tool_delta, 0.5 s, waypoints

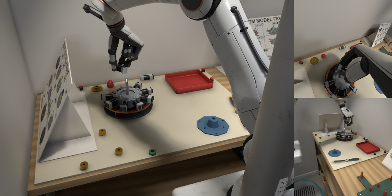R -126 447 1000, -24 97 -4, 61 18 77, 19, tips 21 47 176, 33 87 178, 9 86 177, -14 60 80, -31 59 72. Base. Camera 628, -1 52 86, 100 2 0

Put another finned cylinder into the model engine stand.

R526494561503501497485t501523492i498488496m500491496r500501499l501500500
